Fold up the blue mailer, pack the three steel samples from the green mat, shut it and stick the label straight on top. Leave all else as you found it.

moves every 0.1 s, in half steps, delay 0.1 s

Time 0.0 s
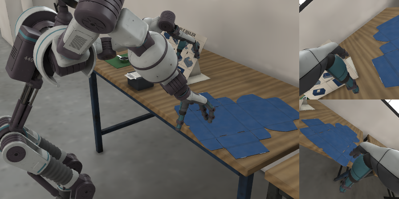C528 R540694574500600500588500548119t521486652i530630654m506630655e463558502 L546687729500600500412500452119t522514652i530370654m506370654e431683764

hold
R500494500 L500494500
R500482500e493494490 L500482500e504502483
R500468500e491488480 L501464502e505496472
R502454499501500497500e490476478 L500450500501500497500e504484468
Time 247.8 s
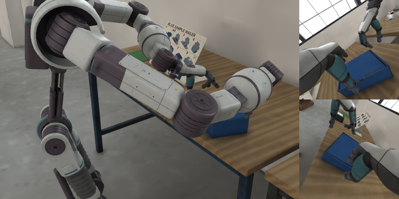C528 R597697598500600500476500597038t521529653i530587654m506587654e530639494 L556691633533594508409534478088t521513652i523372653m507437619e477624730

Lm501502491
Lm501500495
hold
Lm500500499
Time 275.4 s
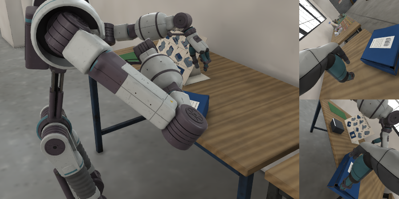C528 R505685633524597495521500598110t521493653i530623655m506623654e524657504 L561682687515599502443507582022t522471653i522412655m509445592e436654738

R505568561499494487500 L531502521500536515500
R508572549500496489500e487528534 L532502519501536517500
R508574534499496494500e486522519 L531502517502532514500
R512574517500498496500e482520499 L520502511502520510500
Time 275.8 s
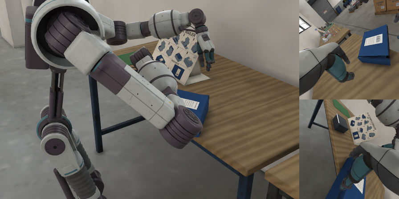C528 R505699646532595494518500598110t521493653i530623655m506624654e521665516 L568683691504600499466502594022t522471653i522412655m509445592e453650734

R512576503e478520485
R512574497
R509568496
R505544496
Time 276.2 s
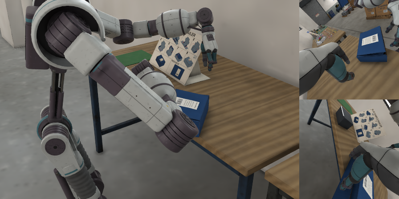C528 R508714648534594494517500598110t521493653i530623655m506624654e518669516 L570683693500600500475500597022t522471653i522412655m509445593e459648731

R504516498
hold
hold
R510500498
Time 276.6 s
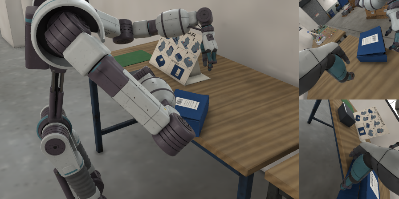C528 R509720648534594494517500598110t521493653i530623655m506624654e516671514 L570683693500600500474500597022t522471653i522412655m509445592e459648731

R523500497
R531500491500496500500
R533502486500492500500
R535500480500488500500
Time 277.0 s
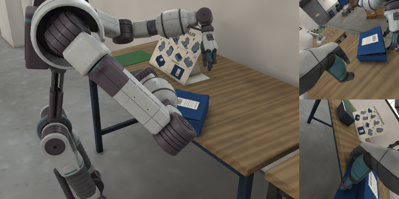C528 R512720647534594494516500599110t521493653i530623655m506624654e517669512 L570683693500600500474500597022t522471653i522412655m509445593e459648731

R538500477500486500500
R542500475501484502500e523454462
R542500475501482502500
R542500477500482500500
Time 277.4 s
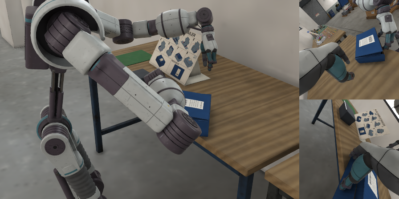C528 R520720643534594498507500600110t522493654i530623655m506624654e520662505 L570683693500600500474500597022t522471653i522412655m509445593e459648731

R543500479500484500500t498500499
R545500483500484500500
R545500483501484502500m500499500
R543500484501482502500
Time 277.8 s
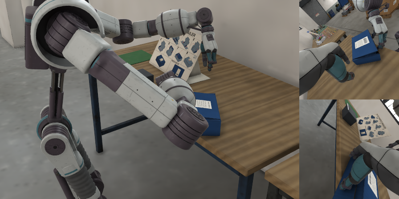C528 R529720639535594502494500600110t522493653i530623655m506624654e524653499 L570683693500600500474500597022t522471653i522412655m509445593e459648731

R544500485500482500500
R545500487500484500500
R545502489498484501500t499500501
R547500488498484501500
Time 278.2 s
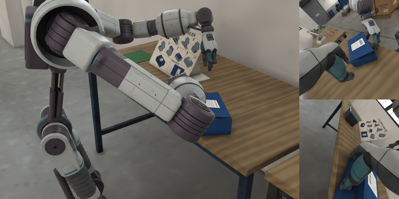C528 R537720636534594507482500598110t522493653i530623655m506623654e528644496 L570683693500600500474500597022t522471653i522412655m509445592e459648731

R546500491500484500500m499500501e528446503
R543500492501484502500e527450506
R541500493500486500500t499499500i500501500e523456508
R537500495500486500500t500504501i500498501m500498500e519464509
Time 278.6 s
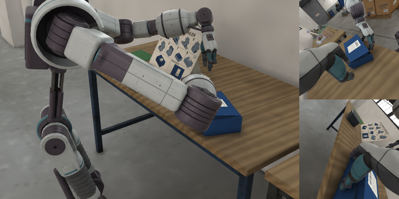C528 R547720634533594510471500596110t522493654i530623655m506623655e534634496 L570683693500600500474500597022t522471653i522412655m509445593e459648731

R533498496500488500500t500510502i500494501m500496500
R521500498t500516503i500489502m500494500
Rt499514502
Rt499506501i500497501m500498500
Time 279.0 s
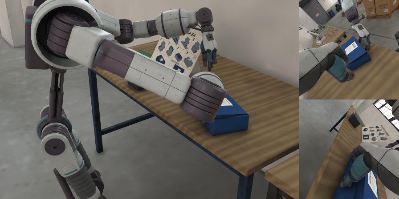C528 R553719633532594513463500593096t522501656i530617656m506620655e536628498 L570683693500600500474500597022t522471653i522412655m509445592e459648731

R500500500t499498499i500501499m500501499
Rt500492499i500505499m500503500 L502500495t500499500i500502500
Rt500491498i500506498m500503500 L512510468t500498500i500503500
Rt500493498i500505499 L525520441t500493499i501507499m500500498
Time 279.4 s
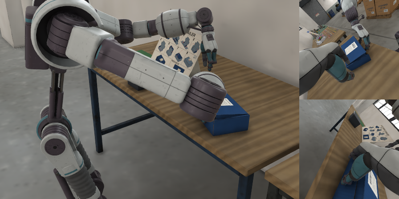C528 R553720633532594513463500593092t522505656i530615656m506619655e537628498 L570683693500600500474500597022t522471653i522413655m509445592e459648731

Rm500501500 L531526426t500499500i500501500m500500501
Rt499493498i500504499m500503499 L532524423m500500501
Rm500502500 L530524424
Rt499494499 L524520439499498498500
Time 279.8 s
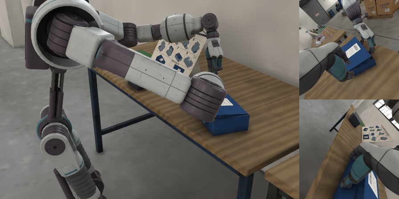C528 R553720633532594513463500593103t522497654i530621655m506622655e537628498 L576688679499600500474500597017t522468653i523416655m509445593e466651724

Rt500498500 L512508468
hold
hold
hold
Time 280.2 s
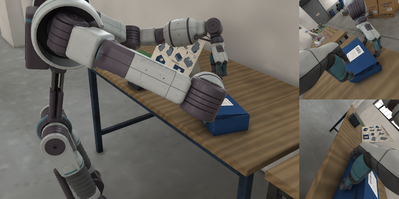C528 R553720633532594513463500593110t522492653i530623655m506623655e537628498 L579690670500600500474500596018t522469653i523415655m509445593e469653720

hold
L503502492
L507506482
L517514458
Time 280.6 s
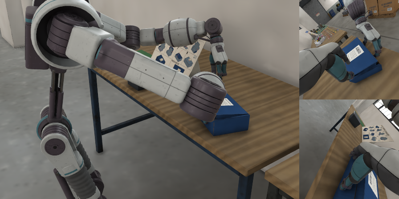C528 R553720633532594513463500593110t521493653i530623655m506623655e537628498 L579691670500600500474500596018t522469653i523415655m509445593e469653720

L527522436
L530526424
L530526424
L525526432502498499500
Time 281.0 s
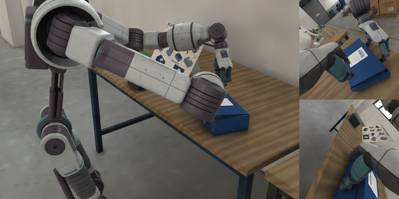C528 R553720633532594513463500593110t521493653i530623655m506623655e537629498 L584695659500600500474500596018t522469653i523415655m509445593e475656713

L520530441
L512532453
L506532465
L504532479
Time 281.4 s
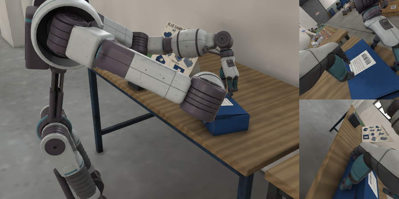C528 R553720633532594513463500593110t522493653i530623655m506623655e537628498 L588701646500600501473499596018t522469653i523415655m509445593e480658705

L500528491
L501524497
L500522500
L498524501
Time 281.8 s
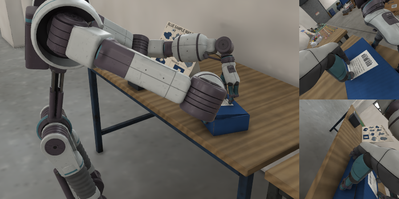C528 R553719633532594513463500593110t522493653i530623655m506623655e537628498 L589706643500600500473500596018t522469653i523416654m509445593e480660702

Li500498500
hold
Li499497501
L499522503t500499500i499498501
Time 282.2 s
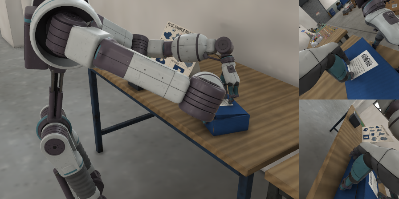C528 R552720633532594513463500593110t522493653i530623655m506623655e536629498 L589706643501600500473500596018t521470653i523416654m509445593e480660702

L492518501t500494499i500503500m500500498
L484514498t501490498i501507498m500501496
L474512496
L468510496t501495499i501505499m500500496
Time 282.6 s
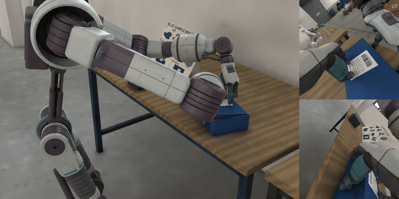C528 R553720633532594513463500593110t522493653i530623655m506623655e536629498 L588706642501600500473500596014t521466652i523418654m509445591e479661703

L465508494t502500501i500500501m500500496
Rt498500500 L464506492t501503501i499497501m500500496
L463508490t501504501i499496501m500500496
Rm500500499 L464508492t501504501i499495501e475506517
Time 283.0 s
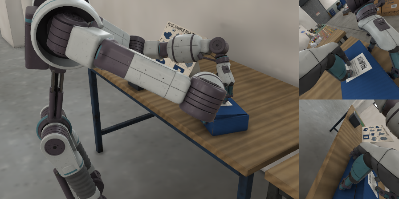C528 R553720633532594513463500593110t523493654i530623655m506623655e537629498 L581705641501600500472500596007t520462652i524423653m509446586e474663706

Rt497500499 L462508493t501504501m500500501
L461508491i499496501m500500503
Rt496500499 L461508491t502503501m500500504
Rm499500500 L464508492m500500503
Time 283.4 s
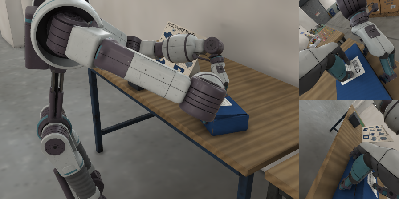C528 R553720633532594513464500593110t523492653i530623655m506623654e536628498 L575704639501600500473500596012t519465652i523419653m509446585e470664709

Rt495500500 L463510490i500498501m500500503
L464510492t502502500
Rm499501501 L474512496i500498501m500500502
Rt495500500
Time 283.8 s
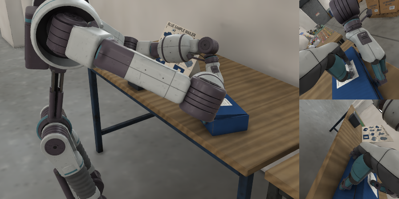C528 R553720633532594513464500593110t523493653i530623655m506623654e536628498 L568703637501600500473500596015t520467653i523417654m509446589e465666711

Rt495500500 Lm500500502
Rt495500500m499500500 L496514500
Rt494500499 Lt501499500i500500501m499500500
Li500501500m500500498
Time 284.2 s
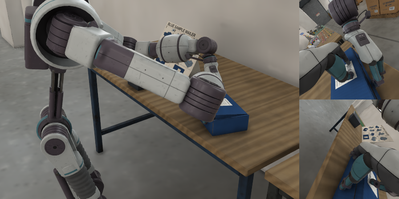C528 R553720633532594513464500593110t522493654i530623655m506623655e536629498 L567703637501600500472501596016t520468653i523417654m509446591e464666712

hold
R503498501t497501500i500498500m500499500 L496510502i500499500
R488488497t499505500i500494500m500495500 L497490508t500507501i499492501
R473476492500502500500t499508500i500492500m500492500 L498468516501498502500t501522502i499478502m500500502
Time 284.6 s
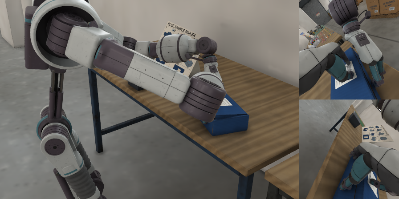C528 R552719633532594513464500593110t522493653i530622655m506623655e536629498 L567703637501600499472501596016t521468653i523417654m509446589e464666712

R469466489503510503500t501510500i500491500m500490500 L500458526499488503500t501530501i499471500m499500503
R476460489505518507500t501510500i500490500m500489500 L496468532496478506500t500524500i499477499m499499504
R485458487506526508500t500511500i500489500m500489500 L497486538494472507500t500513499
R495454489507532510500t500511500i500489500m500489500 L499494542494466507500i500496499m500500501
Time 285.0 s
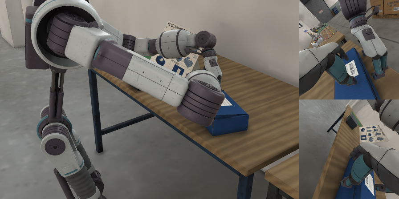C528 R547713631531594512470497595087t522504653i530611655m506612655e534629492 L566696642499600499465501594058t521495654i521388655m508446592e463664715

R500454489509534511500t500511500i500490500m500490500 L499498544492464508500
R500452491509534511500t500510500i500490500m500490500 L499496542492464508500
R503458492510534509500t500508500i500495500m500495500 L498496540494464507500
R504466494510536509500t500502500i500496500m500495500 L499496542494464507500
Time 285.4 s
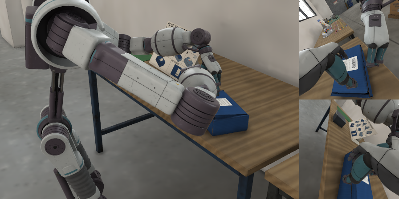C528 R547702629526596511494490599060t521517653i530597655m506598655e529633485 L566695650494600492442503582065t521500654i521384654m508446593e456665720

R506476498511536506500t500502500 L498498540492464508500
R510480502512536503500t500503500i500497500e478536494 L499496542494464507500
R512488508512534502500t501513498i500491499m500495499 L499496542494464507500
R513494510513534499500t500501500i500501500m500499500 L498498540493464505500
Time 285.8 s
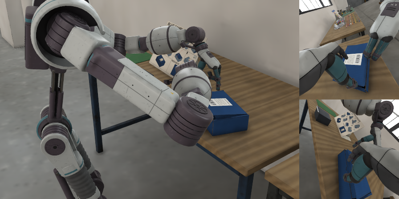C528 R548696628524596512521482596051t521522653i530593655m506594655e524639482 L566693659492599486423502563065t521500654i521384654m508446593e449665724

R513500510512536497500i500503500m500501500 L497500538493464505500
R514500511512536497500 L498502536493464505500
R515500513512536497500 L500506530492464506500
R515500513512536497500 L500512526491464504500
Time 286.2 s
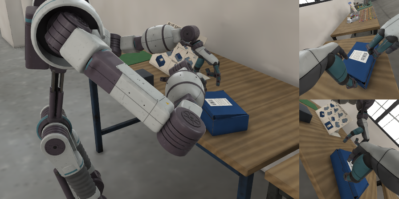C528 R551695630527595514545474586049t521524653i530593654m506593654e519650485 L565693666492597479409501541065t521500654i521384654m508446593e443666726

R512500512512536497500 L500516520492464501500
R512500512512536497500e478554536 L500520515492464501500
R512502512512536497500e481552541 L500522511489464500500e471520493
R515502513512536497500e479552546 L502524510489464500500
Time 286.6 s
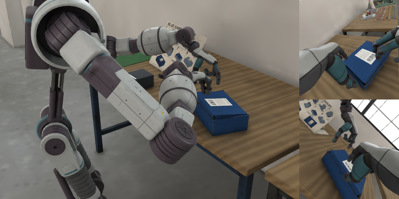C528 R555694633532594515565467568050t521523653i530593654m506593655e514662490 L566696671497596471401501515065t521500654i521384654m508446593e436669726

R515500513509536496500e478550551 L502524510491464500500
R513502514509536496500e477548553 L501526506491464500500
R510512513510534498500e477546552 L501528508491464500500
R507524510510532498500e474544546 L501524508491468500500
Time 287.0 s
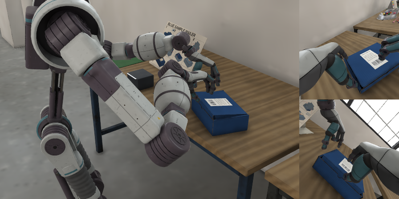C528 R558694635537592514580461546050t521523653i530593654m506593655e509672500 L567700672505593464401501489065t521500654i521384654m508446593e430675723

R502538506507528497500 L500516504494480501500
R499544503505524496500
R496534502503514497500
R499514503
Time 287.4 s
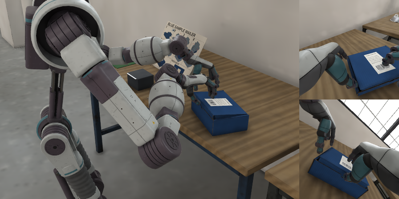C528 R559700636541591512587458526050t521523653i530593654m506593655e503681508 L567703673511591460404500473065t521500654i521384654m508446593e427679719

hold
hold
hold
L500502500
L500502500
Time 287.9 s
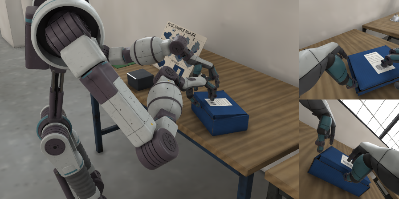C528 R559702636542590512587457524050t521523653i530593654m506593655e502682509 L567704673511591461404500473065t521500654i521384654m508446593e427679719

R499502503
L499502498
hold
hold
hold
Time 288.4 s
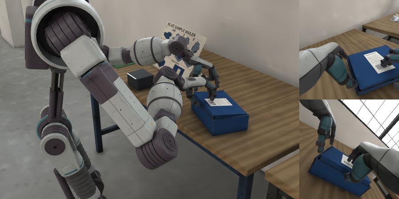C528 R559702637542590512587457524050t521523653i530593654m506593655e502682509 L567704673511591461404500474065t521500654i521384654m508446593e427679719

R504500498 L500508500
R508500499 L500516500
R509502500 L500520500
R509502500 L500520500
R509502500 L499520498
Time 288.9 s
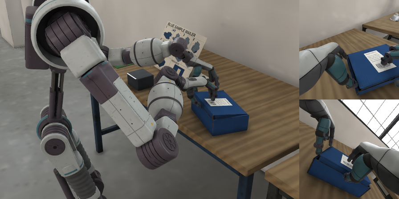C528 R560702636542590512587457524050t521523653i530593654m506593655e502682509 L567706673511591461404500474065t521500654i521384654m508446593e427680718

R509500500 L499518498
R507502501 L499514498
R507502501
R508502503 Lt498500499
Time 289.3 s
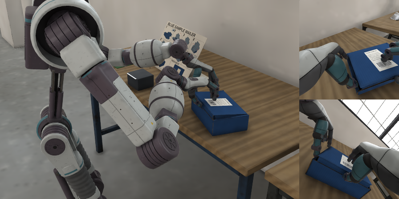C528 R562702637542590512587457524050t521523653i530593654m506593655e502681509 L567708673510591460404499474065t523500654i521384654m508446593e426680718

R508500503
R505500502 Lt497500500
hold
Li500501501
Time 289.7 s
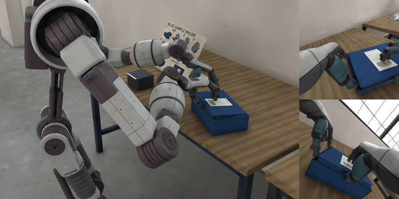C528 R563703637542590512587457524051t521522653i530593654m506593655e503681509 L567708673510591460404499474065t523500653i521383654m508446593e426680718

Lt496500500
hold
Li500501500
R504500500 Lt498497500i500502500
R505498502t501501500 Lt498492501i500506501m500500497
Lt499488501i500511501m500501496
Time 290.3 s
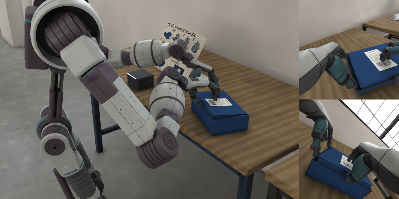C528 R563703637542590512587457524051t521522653i530593654m506593655e503681509 L567708673510591460404499473065t523500653i521383655m508446593e426680718

Lt499489501i500510501m500500496
R503502501500502500500t501503499 Lm501500496
Lt499494500i501505500m501500496
R504500500 Lt499497500i501502500m500500496
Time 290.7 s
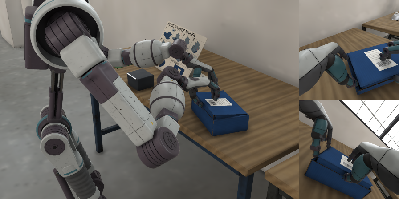C528 R563702637542590512587457523051t521522653i530593654m506593655e503681510 L566708673511591460404500473060t523498654i521387655m509446587e426680718

R507496501499498503500 Lt498499500i500501500m500500496
R510492502498498505500e517488504 Li500499500m500499498
R512486502498500510500e521484508 Lt499500500m500500501
R514482503496500515500t500504500 Lm500500503
